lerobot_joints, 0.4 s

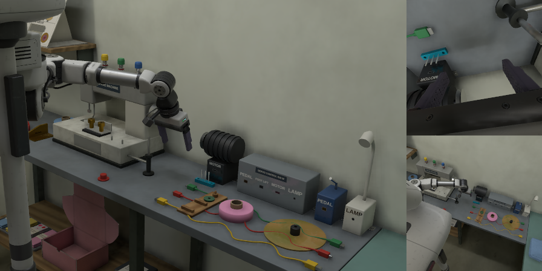R joints -48 90 93 114 110 80 111, 764 -66 123, 34 1 -94, -2 100 0, 92. Torso joints 614. Base. Camera -464 -1099 708, 75 57 -33, 61 -79 5
{"j1.pos": -48.1, "j2.pos": 89.7, "j3.pos": 93.0, "j4.pos": 113.6, "j5.pos": 110.0, "j6.pos": 79.7, "j7.pos": 111.3, "grip.pos": 84, "t1.pos": 613.6, "forward.pos": 0.0, "left.pos": 0.0, "turn_left.pos": 0.0}

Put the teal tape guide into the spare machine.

{"j1.pos": -34.3, "j2.pos": 85.3, "j3.pos": 96.7, "j4.pos": 106.1, "j5.pos": 115.5, "j6.pos": 79.4, "j7.pos": 103.3, "grip.pos": 84, "t1.pos": 614.8, "forward.pos": 0.0, "left.pos": 0.0, "turn_left.pos": 0.0}
